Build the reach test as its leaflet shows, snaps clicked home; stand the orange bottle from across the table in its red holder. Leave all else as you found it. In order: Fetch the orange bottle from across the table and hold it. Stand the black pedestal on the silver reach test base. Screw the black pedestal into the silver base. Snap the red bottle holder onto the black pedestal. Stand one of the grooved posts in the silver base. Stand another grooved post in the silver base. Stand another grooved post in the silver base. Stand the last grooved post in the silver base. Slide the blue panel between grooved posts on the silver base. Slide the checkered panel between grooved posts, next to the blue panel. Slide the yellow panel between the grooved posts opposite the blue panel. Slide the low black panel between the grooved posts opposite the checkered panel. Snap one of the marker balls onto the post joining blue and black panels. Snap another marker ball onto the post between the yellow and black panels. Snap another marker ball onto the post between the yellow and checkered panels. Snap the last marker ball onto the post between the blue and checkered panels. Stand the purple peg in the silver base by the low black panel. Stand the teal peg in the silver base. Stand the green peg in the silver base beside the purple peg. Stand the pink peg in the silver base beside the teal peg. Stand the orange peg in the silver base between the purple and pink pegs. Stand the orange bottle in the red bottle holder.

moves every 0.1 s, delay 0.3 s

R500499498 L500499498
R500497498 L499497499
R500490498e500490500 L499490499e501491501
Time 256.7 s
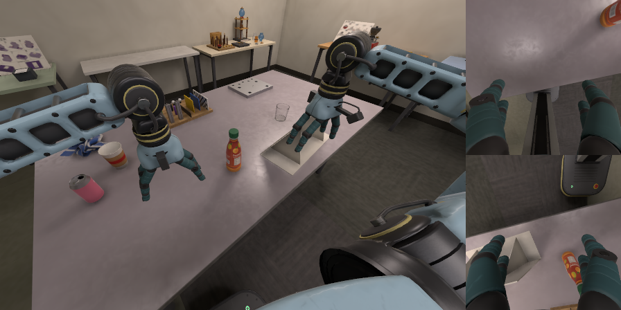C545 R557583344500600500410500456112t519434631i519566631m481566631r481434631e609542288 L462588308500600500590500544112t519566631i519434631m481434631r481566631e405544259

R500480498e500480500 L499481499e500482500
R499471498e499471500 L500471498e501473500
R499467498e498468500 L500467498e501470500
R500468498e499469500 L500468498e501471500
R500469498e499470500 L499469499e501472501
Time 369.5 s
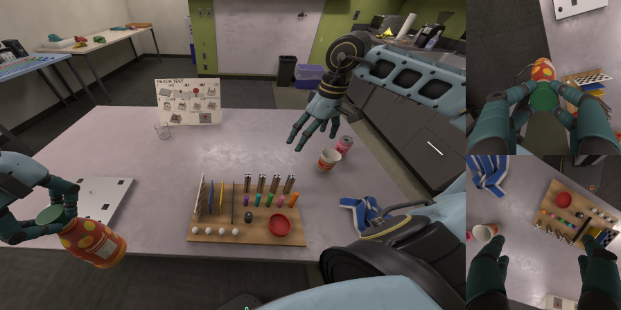C545 R558583344500600500410500456112t519434631i519566631m481566631r481434631e609542289 L422574279500600499528501596016t519516630i519484630m481487630r481512630e380543220

Li504537475m505527484r505471482 B507509498
Li504537475m505527484r505471482 B506509498
Li504537475m505527484r505471482 B506508497
Li504537475m505527484r505471482 B506507497
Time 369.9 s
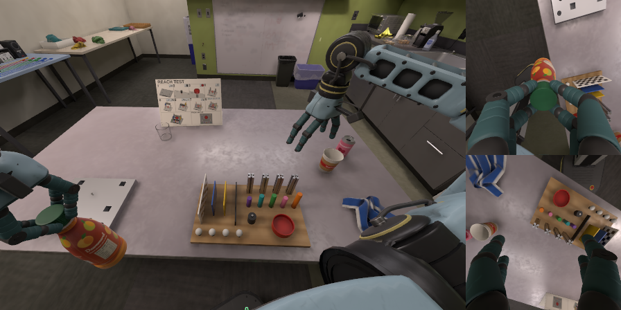C545 R558583344500600500410500456112t519434631i519566631m481566631r481434631e609542289 L422574279500600499528501596016t519516630i519484630m481487630r481512630e380543220

Li504537475m505527484r505471482 B505506498
Li504537475m505527484r505471482 B504505499
Li504537475m505527484r505471482 B503504499
Li504537475m505527484r505471482 B503503499
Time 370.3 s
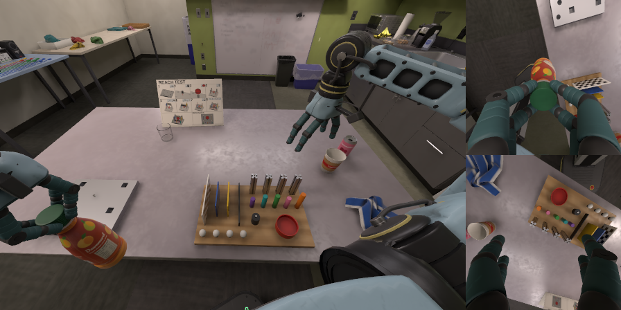C545 R558582344500600500410500456112t519434631i519566631m481566631r481434631e609542289 L422574279500600499528501596016t519516630i519484630m481487630r481512630e379543220

Li504537475m505527484r505471482
Li504537475m505527484r505471482
Li504537475m505527484r505471482 B500501499
Li504537475m505527484r505471482 B501502499
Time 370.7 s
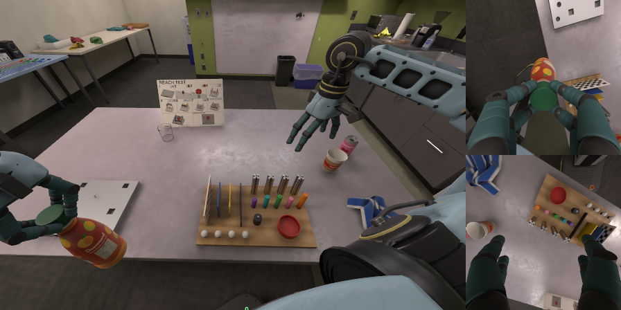C545 R558582344500600500410500456112t519434631i519566631m481566631r481434631e609542289 L422574279500600499528501596016t519516630i519484630m481487630r481512630e380543220

Li504537475m505527484r505471482 B503503499
Li504537475m505527484r505471483 B504504499
Li504537475m505527484r505471482 B504506498
Li504537475m505527484r505471482 B505507498
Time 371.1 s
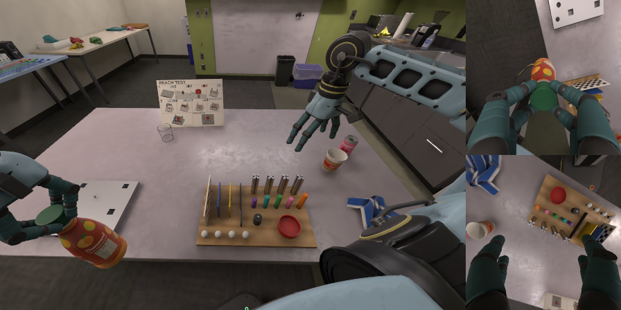C545 R557583344500600500410500456112t519434631i519566631m481566631r481434631e608542289 L422574279500600499528501596016t519516630i519484630m481487630r481512630e379543221

Li504537475m505527484r505471482 B505507498
Li504537475m505527484r505471482 B506507498
Li504537475m505527484r505471482 B506508497
Li504537475m505527484r505471482 B507508497
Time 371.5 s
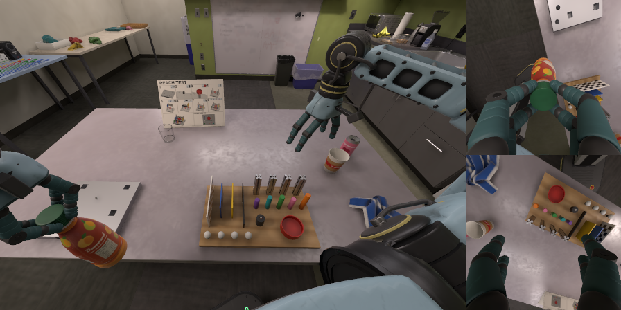C545 R558583344500600500410500456112t519434631i519566631m481566631r481434631e609542289 L422574279500600499528501596016t519516630i519484630m481487630r481512630e379543220

Li504537475m505527484r505471482 B507508497
Li504537475m505527484r505471482 B507508497
Li504537475m505527484r505471482 B506508497
Li504537475m505527484r505471482 B506508498
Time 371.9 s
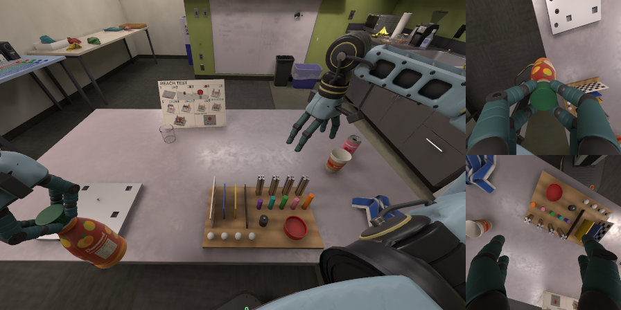C545 R557583344500600500410500456112t519434631i519566631m481566631r481434631e609542289 L422574279500600499528501596016t519516630i519484630m481487630r481512630e380543220

Li504537475m505527484r505471483 B505507498
Li504537475m505527484r505471482 B504506498
Li504537475m505527484r505471482 B504505498
Li504537475m505527484r505471482 B503504499
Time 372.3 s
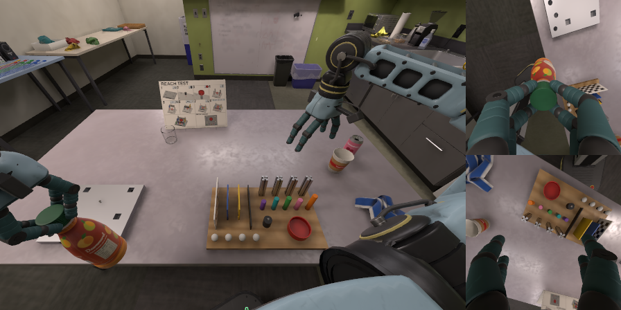C545 R558583344500600500410500456112t519434631i519566631m481566631r481434631e609542288 L422574279500600499528501596016t519516630i519484630m481487630r481512630e380543220

Li504537475m505527484r505471482 B502503499
Li504537475m505527484r505471482
Li504537475m505527484r505471482 B501501500
Li504537475m505527484r505471482 B501501500
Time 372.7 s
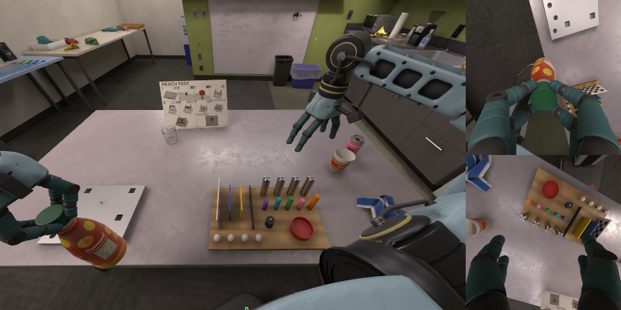C545 R558583344500600500410500456112t519434631i519566631m481566631r481434631e609542288 L422574279500600499528501596016t519516630i519484630m481487630r481512630e380543220

Li504537475m505527484r505471482 B502502499
Li504537475m505527484r505471482 B503503499
Li504537475m505527484r505471482 B504505499
Li504537475m505527484r505471483 B504506498
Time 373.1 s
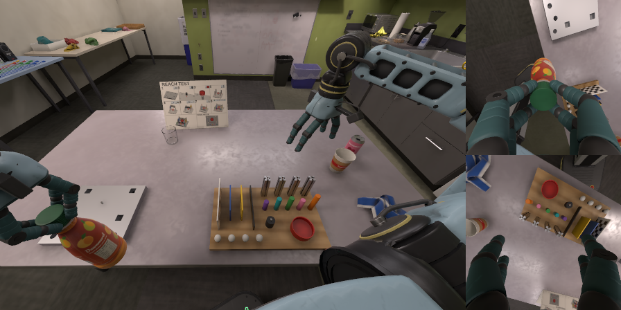C545 R557583344500600500410500456112t519434631i519566631m481566631r481434631e609542289 L422574279500600499528501596016t519516630i519484630m481487630r481512630e379543220

Li504537475m505527484r505471482 B505507497
Li504537475m505527484r505471482 B506507497
Li504537475m505527484r505471482 B506507498
Li504537475m505527484r505471482 B506508498
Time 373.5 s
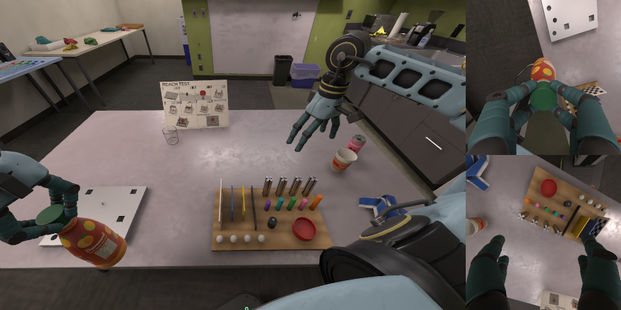C545 R558583344500600500410500456112t519434631i519566631m481566631r481434631e609542289 L422574279500600499528501596016t519516630i519484630m481487630r481512630e380543220

Li504537475m505527484r505471482 B507509497
Li504537475m505527484r505471482 B507509497
Li504537475m505527484r505471482 B506508497
Li504537475m505527484r505471482 B506507498
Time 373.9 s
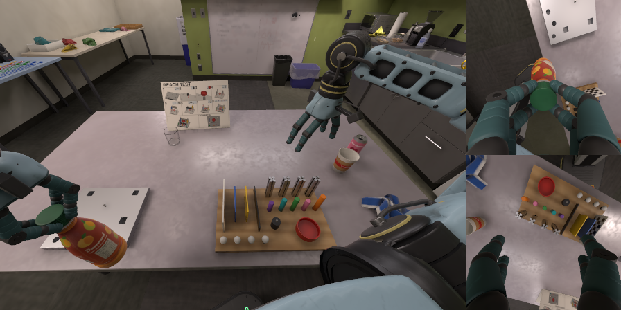C545 R557583344500600500410500456112t519434631i519566631m481566631r481434631e609542289 L422574279500600499528501596016t519516630i519484630m481487630r481512630e379543220

Li504537475m505527484r505471482 B506507498
Li504537475m505527484r505471482 B505507498
Li504537475m505527484r505471482 B504506498
Li504537475m505527484r505471482 B504504498
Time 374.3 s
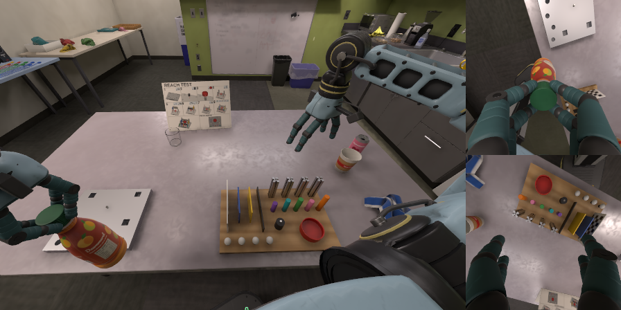C545 R558582344500600500410500456112t519434631i519566631m481566631r481434631e610542289 L422574279500600499528501596016t519516630i519484630m481487630r481512630e380543220

Li504537475m505527484r505471483 B503503499
Li504537475m505527484r505471482 B502503499
Li504537475m505527484r505471482
Li504537475m505527484r505471482
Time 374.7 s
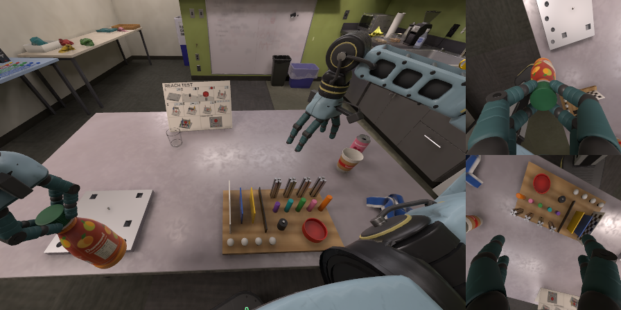C545 R558582344500600500410500456112t519434631i519566631m481566631r481434631e609542289 L422574279500600499528501596016t519516630i519484630m481487630r481512630e380543220

Li504537475m505527484r505471482
Li504537475m505527484r505471482 B501501500
Li504537475m505527484r505471482 B502502499
Li504537475m505527484r505471482 B503503499
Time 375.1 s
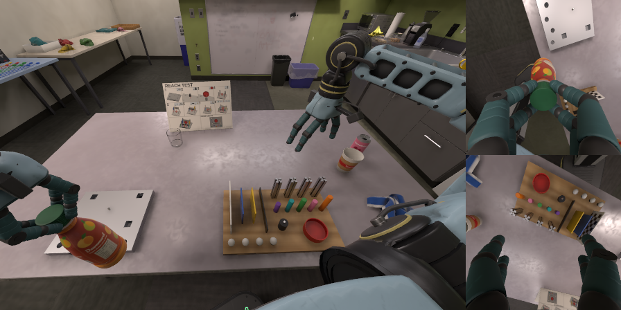C545 R558582344500600500410500456112t519434631i519566631m481566631r481434631e609542289 L422574279500600499528501596016t519516630i519484630m481487630r481512630e379543220

Li504537475m505527484r505471482 B503504499
Li504537475m505527484r505471482 B503504499
Li504537475m505527484r505471482 B504505498
Li504537475m505527484r505471482 B504506498
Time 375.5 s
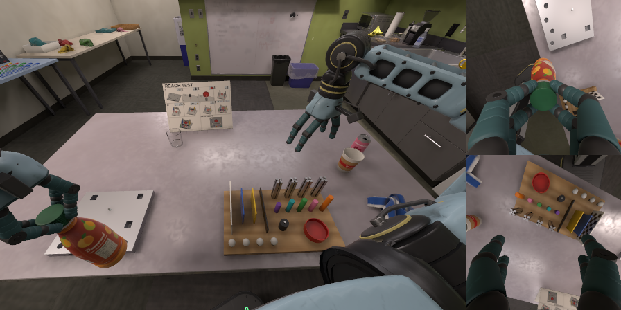C545 R557583344500600500410500456112t519434631i519566631m481566631r481434631e609542288 L422574279500600499528501596016t519516630i519484630m481487630r481512630e379543220

Li504537475m505527484r505471482 B505506498
Li504537475m505527484r505471482 B505506498
Li504537475m505527484r505471482 B506507497
Li504537475m505527484r505471482 B506508497
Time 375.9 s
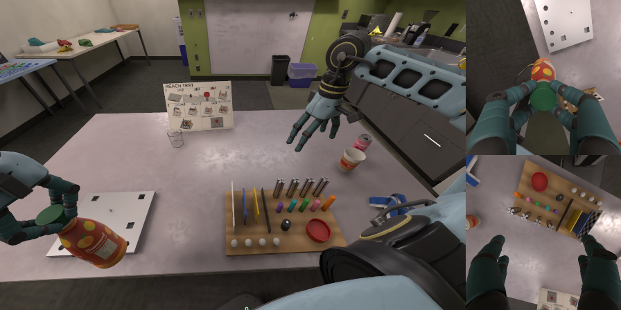C545 R557583344500600500410500456112t519434631i519566631m481566631r481434631e609542289 L422574279500600499528501596016t519516630i519484630m481487630r481512630e379543220

Li504537475m505527484r505471482 B507509497
Li504537475m505527484r505471483 B507509497
Li504537475m505527484r505471482 B508510497
Li504537475m505527484r505471482 B508510497
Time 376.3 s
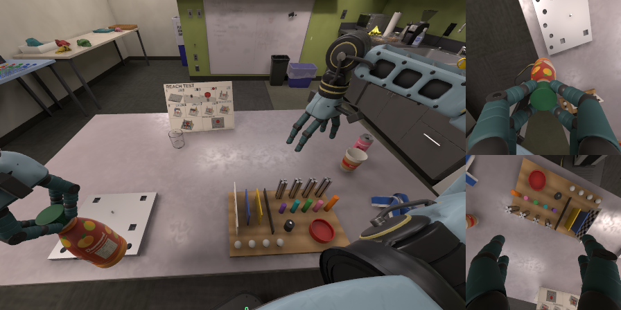C545 R557583344500600500410500456112t519434631i519566631m481566631r481434631e609542288 L422574279500600499528501596016t519516630i519484630m481487630r481512630e380543220

Li504537475m505527484r505471482 B508511497
Li504537475m505527484r505471482 B508511496
Li504537475m505527484r505471482 B509512496
Li504537475m505527484r505471482 B510512496
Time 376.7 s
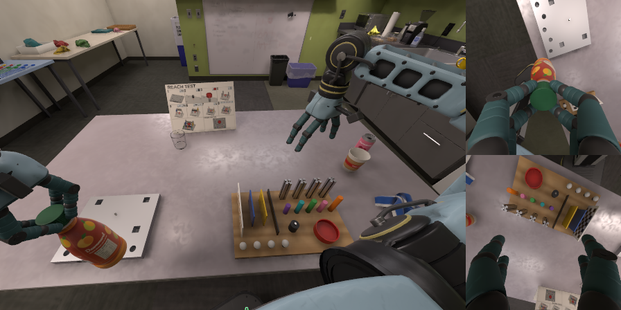C545 R558583344500600500410500456112t519434631i519566631m481566631r481434631e609542289 L422574279500600499528501596016t519516630i519484630m481487630r481512630e380543220

Li504537475m505527484r505471482 B510512496
Li504537475m505527484r505471482 B510512496
Li504537475m505527484r505471482 B510513496
Li504537475m505527484r505471482 B510513496
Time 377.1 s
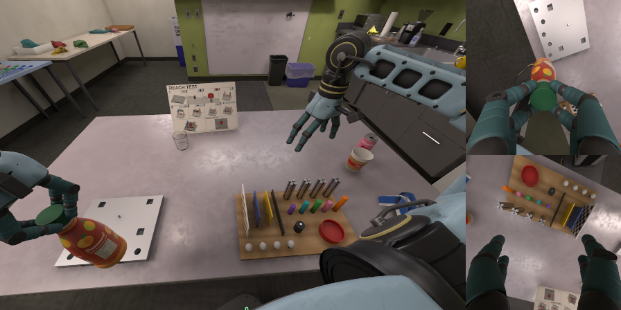C545 R557583344500600500410500456112t519434631i519566631m481566631r481434631e609542289 L422574279500600499528501596016t519516630i519484630m481487630r481512630e380543220

Li504537475m505527484r505471482 B511514495
Li504537475m505527484r505471482 B511514495
Li504537475m505527484r505471482 B511514495
Li504537475m505527484r505471482 B511514496
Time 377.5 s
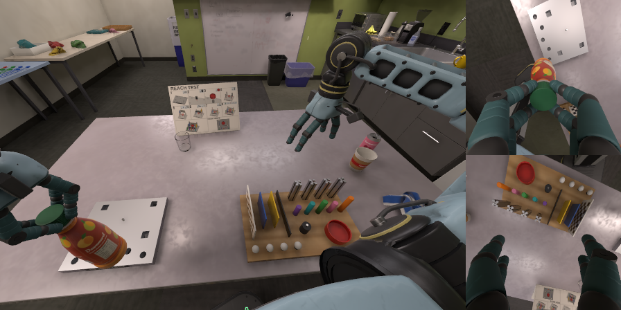C545 R558583344500600500410500456112t519434631i519566631m481566631r481434631e610542289 L422574279500600499528501596016t519516630i519484630m481487630r481512630e380543220

Li504537475m505527484r505471482 B511514496
Li504537475m505527484r505471482 B511514495
Li504537475m505527484r505471482 B512514495
Li504537475m505527484r505471482 B512515495
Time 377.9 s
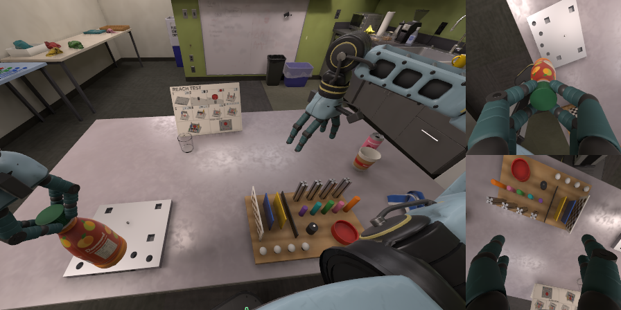C545 R558583344500600500410500456112t519434631i519566631m481566631r481434631e609542288 L422574279500600499528501596016t519516630i519484630m481487630r481512630e379543220

Li504537475m505527484r505471482 B511515495
Li504537475m505527484r505471482 B511514495
Li504537475m505527484r505471482 B511514496
Li505537475m505527484r505471482 B512514496
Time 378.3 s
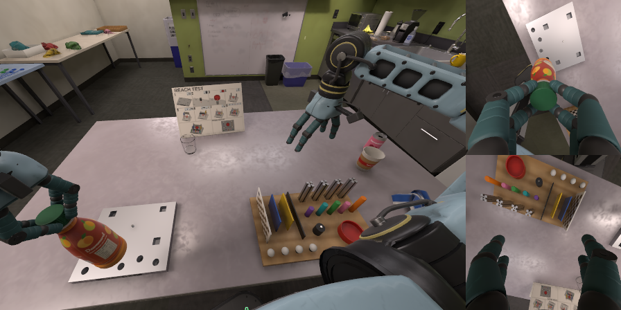C545 R557583344500600500410500456112t519434631i519566631m481566631r481434631e610542289 L422574279500600499528501596016t519516630i519484630m481487630r481512630e380543220

Li505537475m505527484r505471482 B511514495
Li505537475m505527484r505471482 B511514495
Li505537475m505527484r505471482 B511514495
Li505537475m505527484r505471482 B511514496
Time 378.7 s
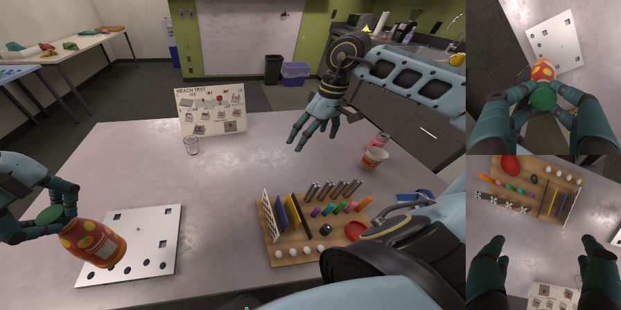C545 R557583344500600500410500456112t519434631i519566631m481566631r481434631e610542289 L422574279500600499528501596016t519516630i519484630m481487630r481512630e380543220

Li505537475m505527484r505471482 B510513496
Li505537475m505527484r505471482 B510513496
Li505537475m505527484r505471482 B510513495
Li505537475m505527484r505471482 B510513496
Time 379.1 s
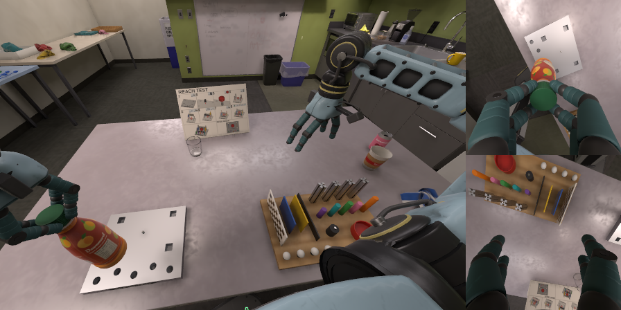C545 R558583344500600500410500456112t519434631i519566631m481566631r481434631e610542288 L422574279500600499528501596016t519516630i519484630m481487630r481512630e380543220

Li505537475m505527484r505471482 B510512496
Li505537475m505527484r505471483 B509511496
Li505537475m505527484r505471482 B509511496
Li505537475m505527484r505471482 B509511497
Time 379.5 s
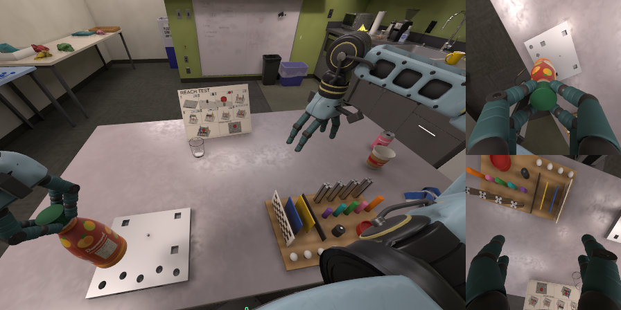C545 R558583344500600500410500456112t519434631i519566631m481566631r481434631e609542289 L422574279500600499528501596016t519516630i519484630m481487630r481512630e379543220

Li505537475m505527484r505471482 B508510497
Li505537475m505527484r505471482 B507510497
Li505537475m505527484r505471482 B507509497
Li505537475m505527484r505471482 B507509497
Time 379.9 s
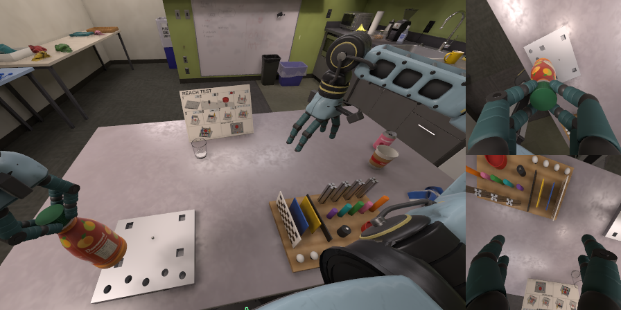C545 R558583344500600500410500456112t519434631i519566631m481566631r481434631e609542288 L422574279500600499528501596016t519516630i519484630m481487630r481512630e379543220

Li505537475m505527484r505471482 B507508497
Li505537475m505527484r505471482 B506508497
Li505537475m505527484r505471482 B505507498
Li505537475m505527484r505471482 B505506498
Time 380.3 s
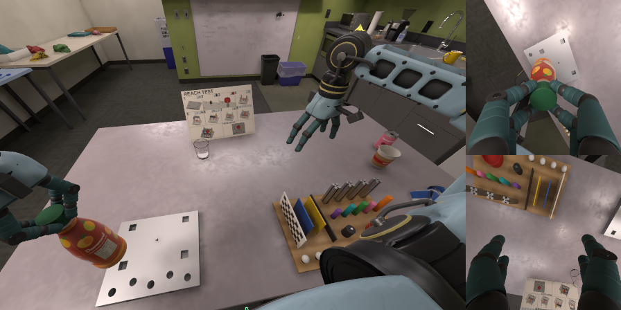C545 R558583344500600500410500456112t519434631i519566631m481566631r481434631e609542289 L422574279500600499528501596016t519516630i519484630m481487630r481512630e380543220

Li505537475m505527484r505471482 B505505498
Li505537475m505527484r505471482 B504505498
Li505537475m505527484r505471482 B503505499
Li505537475m505527484r505471482 B503504499
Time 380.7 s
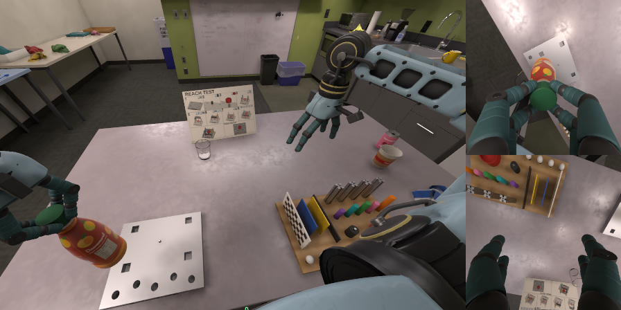C545 R558582344500600500410500456112t519434631i519566631m481566631r481434631e609542289 L422574279500600499528501596016t519516630i519484630m481487630r481512630e380543220

Li505537475m505527484r505471482 B503503499
Li505537475m505527484r505471482
Li505537475m505527484r505471482 B501502499
Li505537475m505527484r505471482
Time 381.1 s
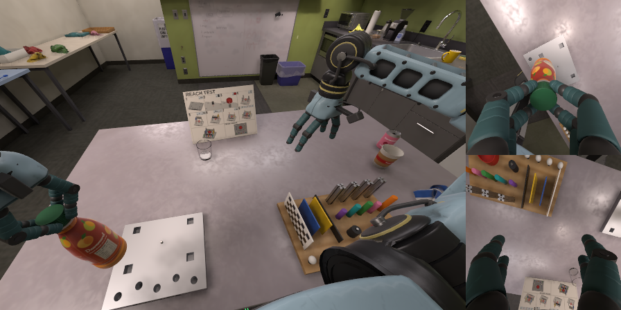C545 R558582344500600500410500456112t519434631i519566631m481566631r481434631e609542289 L422574279500600499528501596016t519516630i519484630m481487630r481512630e380543220

Li505537475m505527484r505471482
Li505537475m505527484r505471482
Li505537475m505527484r505471482
Li505537475m505527484r505471482
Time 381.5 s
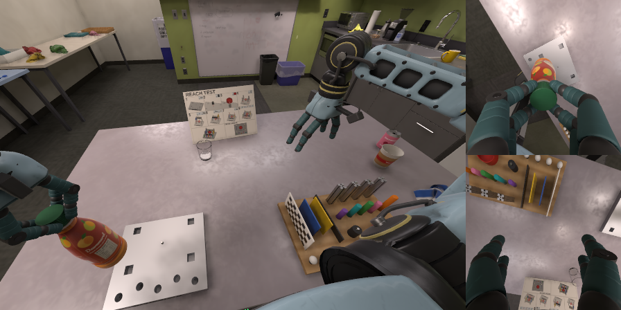C545 R558583344500600500410500456112t519434631i519566631m481566631r481434631e609542288 L422574279500600499528501596016t519516630i519484630m481487630r481512630e379543220

Li505537475m505527484r505471482
Li505537475m505527484r505471482
Li505537475m505527484r505471482
Li505537475m505527484r505471482
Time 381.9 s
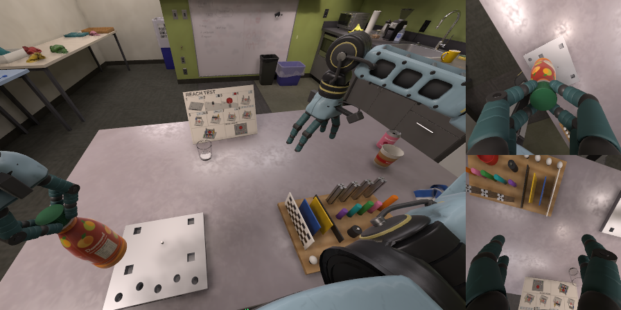C545 R558583344500600500410500456112t519434631i519566631m481566631r481434631e609542289 L422574279500600499528501596016t519516630i519484630m481487630r481512630e379543220

Li505537475m505527484r505471482
Li505537475m505527484r505471482
Li505537475m505527484r505471482
Li505537475m505527484r505471482
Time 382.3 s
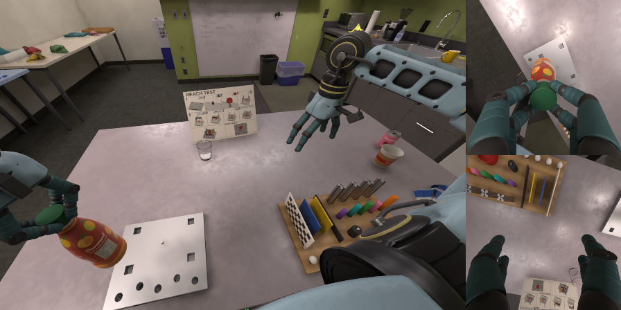C545 R558583344500600500410500456112t519434631i519566631m481566631r481434631e609542289 L422574279500600499528501596016t519516630i519484630m481487630r481512630e379543220

Li505537475m505527484r505471482
Li505537475m505527484r505471482
Li505537475m505527484r505471482
R502500498 Li505537475m505527484r505471482
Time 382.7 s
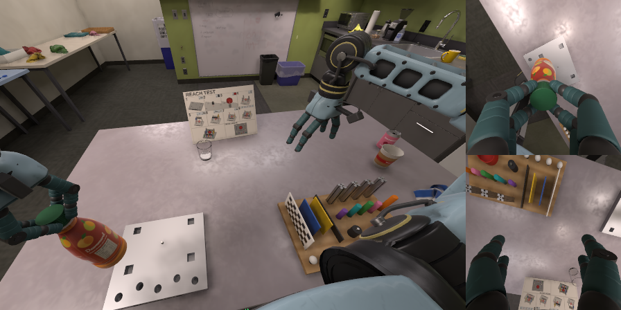C545 R558583344500600500410500456112t519434631i519566631m481566631r481434631e609542289 L422574279500600499528501596016t519516630i519484630m481487630r481512630e379543220

R505502498501500498500e500495497 Li505537475m505527484r505471482
R510506498502499496500e501491493 Li505537475m505527484r505471482
R517509498502499494500e501485489 Li505537475m505527484r505471482
R526512497502499492500e503484484 Li505537475m505527484r505471482
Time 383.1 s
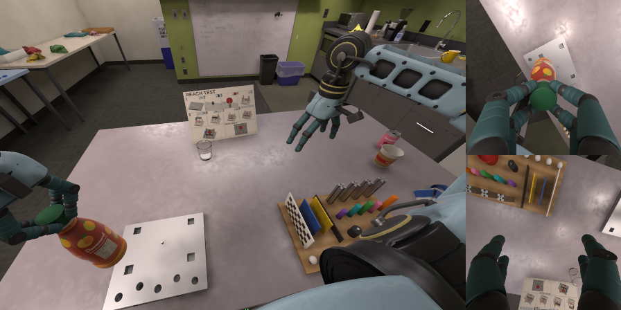C545 R558583344500600500410500456112t519434631i519566631m481566631r481434631e609542289 L422574279500600499528501596016t519516630i519484630m481487630r481512630e379543220

R535515495503500491500e505484478 Li505537475m505527484r505471482
R544519491503501491500e507484471 Li505537475m505527484r505471482
R552522486502503492500e508486465 Li505537475m505527484r505471482
R558525480501505493500e510490459 Li505537475m505527484r505471482
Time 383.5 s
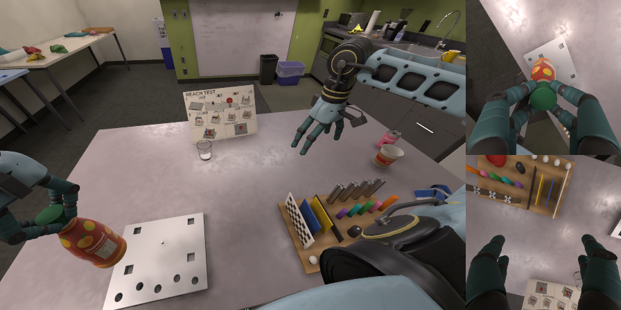C545 R564586344507600502411507455112t519434631i519566631m481566631r481434631e610538284 L422574279500600499528501596016t519516630i519484630m481487630r481512630e379543220

R560529473500506496500e510496455 Li505537475m505527484r505471482
R559534466499507499500e511502451 Li505537475m505527484r505471482
R553539461499507502500e510509450 Li505537475m505527484r505471482
R544541458498508505500e509514452 Li505537475m505527484r505471482
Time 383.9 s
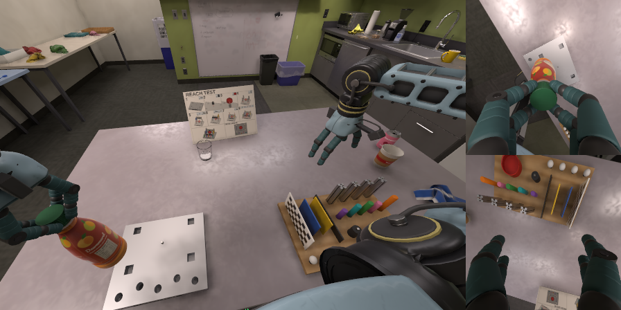C545 R579593340514599504410514458112t519434631i519566631m481566631r481434631e612534275 L422574279500600499528501596016t519516630i519484630m481487630r481512630e379543220

R533543457498507507500e508520454 Li505537475m505527484r505471482
R522541460498506509500e506521459 Li505537475m505527484r505471482
R512537465499505509500e504521465 Li505537475m505527484r505471482
R505530472499504508500e502517474 Li505537475m505527484r505471482
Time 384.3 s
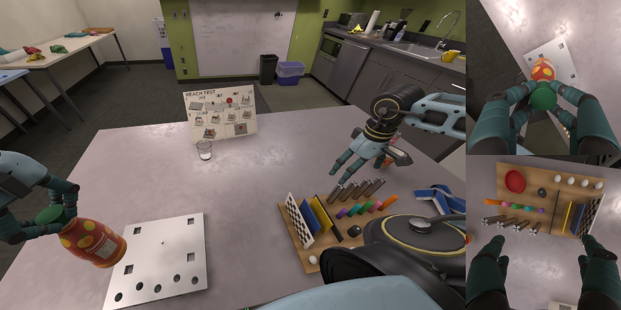C545 R595604329512599502407512465112t519434631i519566631m481566631r481434631e615535260 L422574279500600499528501596016t519516630i519484630m481487630r481512630e379543220

R501522480499503506500e501512483 Li505537475m505527484r505471482
R500513488500501504500e500508491 Li505537475m505527484r505471482
Re500505496 Li505537475m505527484r505471482
Li505537475m505527484r505471482
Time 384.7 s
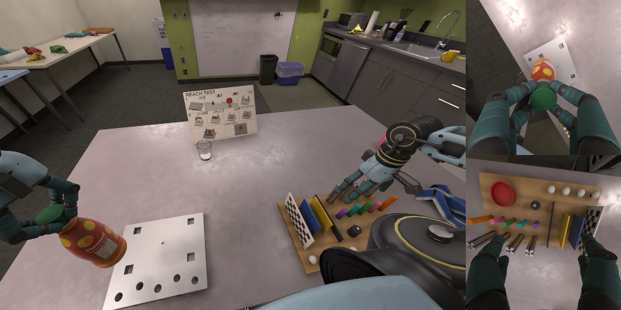C545 R599616319503600500405503470112t519434631i519566631m481566631r481434631e616541248 L422574279500600499528501596016t519516630i519484630m481487630r481512630e379543221

Li505537475m505527484r505471482
Li505537475m505527484r505471482
Li505537475m505527484r505471482
Li505537475m505527484r505471482
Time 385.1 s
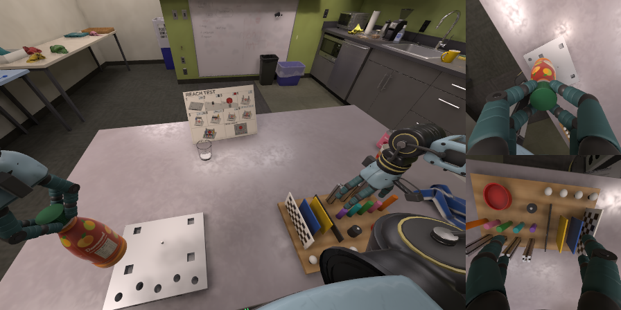C545 R599618317500600500404500471112t519434631i519566631m481566631r481434631e617543245 L422574279500600499528501596016t519516630i519484630m481487630r481512630e379543221

Li505537475m505527484r505471482
R500499498 Li505537475m505527484r505471482
R500498497 Li505537475m505527484r505471482
Li505537475m505527484r505471482
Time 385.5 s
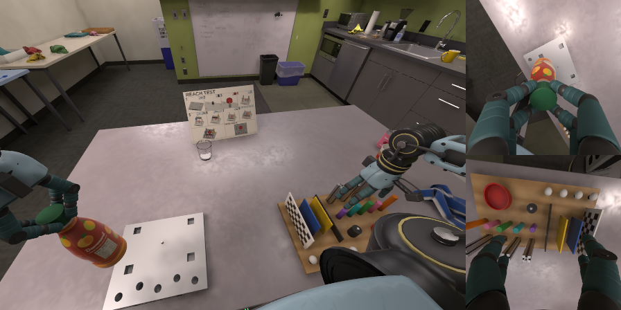C545 R599618317500600500404500471112t519434631i519566631m481566631r481434631e617543245 L422574279500600499528501596016t519516630i519484630m481487630r481512630e379543221

Li505537475m505527484r505471482
Li505537475m505527484r505471482
Li505537475m505527484r505471482
Li505537475m505527484r505471482
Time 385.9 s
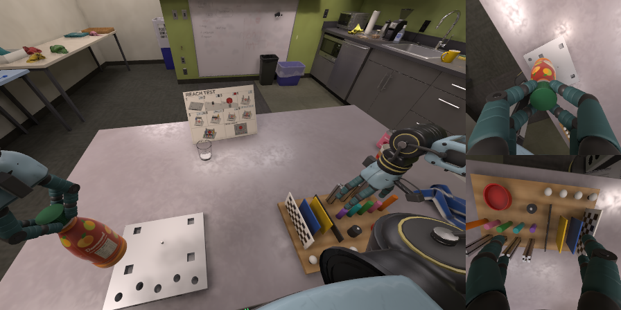C545 R599618317500600500404500471112t519434631i519566631m481566631r481434631e616543245 L422574279500600499528501596016t519516630i519484630m481487630r481512630e379543221

Li505537475m505527484r505471482
R501498498t500508500i500492500m500492500r500508500 L499496498i505537475m505527484r505471482
R504494496t500512500i500488500m500488500r500512500 L495489498i505537475m505527484r505471482
R509493493t500511500i500489500m500489500r500511500 L489482498501500500500i505537475m505527484r505471483
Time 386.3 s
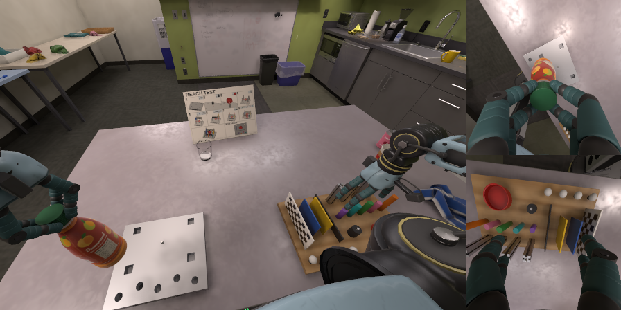C545 R599618317500600500404500471112t519434631i519566631m481566631r481434631e616543245 L422574279500600499528501596016t519516630i519484630m481487630r481512630e379543221

R516501488t500511499i500489499m500489499r500510499 L477477497i505537475m505527484r505471483e499494489
R523514483t500511500i500489500m500489500r500511500 L464477496i505537475m505527484r505471482e498493482
R527529480499501500500t500511500i500489500m500489500r500511500 L451479495i505537475m505527484r505471482e497495477
R529540479t500512500i500488500m500488500r500512500 L441482494i505537475m505527484r505471482
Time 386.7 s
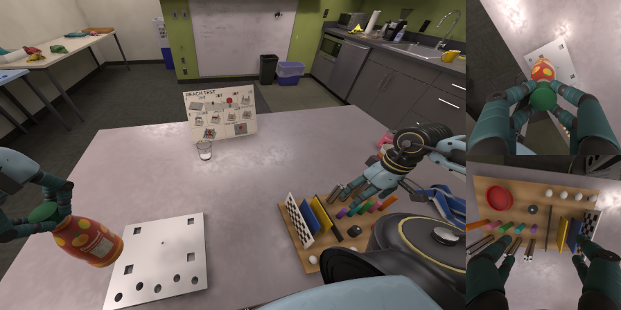C545 R600617316500600500404500471092t519446631i519554632m481554632r481446632e616543243 L420571279500600500528500596016t519516630i519484630m481487630r481512630e379542220

R526547481t500512500i500489500m500489500r500511500 L435485494i505537475m505527484r505471482e497500477
R523549484t500512500i500489500m500489500r500511500e502508501 L431489494i505537475m505527484r505471483e497501479
R515546488t500512500i500488500m500488500r500512500 L430491494i505537475m505527484r505471482e498502483
R510541492t500507500i500488500m500488500r500512500 L430493494i505537475m505527484r505471482e499502487
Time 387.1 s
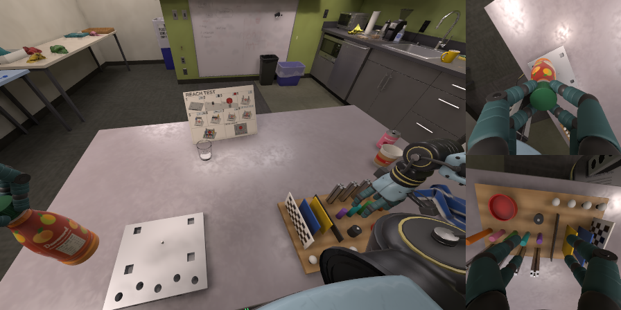C545 R608625311500600499404499471064t519461631i519541631m481541631r481459631e615543240 L405566278501600500528500596016t519516630i519484630m481487630r481512630e378541214

R505531495t500505500i500495500m500495500r500507500 L430495493i505537475m505527484r505471482e499502492
R502522497t500504500i500494500m500494500r500506500 L430497493i505537475m505527484r505471483e500500495
R500513498t500506499i500492498m500492498r500508498 L430499493i505537475m505527484r505471482
R500507499t500501500i500498500m500498500r500502500 L430502494i505537475m505527484r505471482
